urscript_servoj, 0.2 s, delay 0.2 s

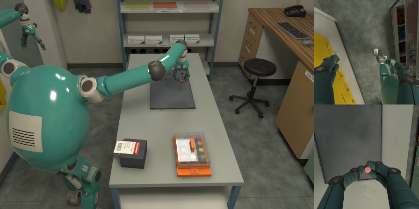R joints -35 113 54 71 107 -84 66, 449 -613 989, 10 -5 -99, 29 -95 8, 5, tips 0 -12 145, 12 8 146, -12 11 147. L joints 159 102 -105 111 -60 108 -48, 375 355 1126, 0 0 -100, 0 -100 0, 126, tips 0 75 145, 12 -74 147, -12 -74 147. Torso joints 412. Base. Camera -825 -813 1772, 77 22 -61, 27 -96 0
servoj([-0.6090, 1.9763, 0.9429, 1.2463, 1.8762, -1.4675, 1.1495]) # right
rq_move(245) # right
set_thumb([0.000, -0.012, 0.145]) # right
set_index([0.012, 0.008, 0.146]) # right
set_middle([-0.012, 0.011, 0.147]) # right
servoj([2.7789, 1.7839, -1.8322, 1.9394, -1.0460, 1.8873, -0.8413]) # left
rq_move(0) # left
set_thumb([0.000, 0.075, 0.145]) # left
set_index([0.012, -0.074, 0.147]) # left
set_middle([-0.012, -0.074, 0.147]) # left
set_torso([0.412])
set_base([0.000, 0.000, 0.0000])

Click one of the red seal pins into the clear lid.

servoj([-0.6121, 1.9829, 0.9406, 1.2412, 1.8808, -1.4646, 1.1485]) # right
rq_move(255) # right
set_thumb([0.000, -0.003, 0.141]) # right
set_index([0.012, 0.002, 0.144]) # right
set_middle([-0.012, 0.001, 0.143]) # right
servoj([2.7758, 1.7815, -1.8342, 1.9346, -1.0481, 1.8847, -0.8457]) # left
set_base([-0.110, -0.018, 0.0000])
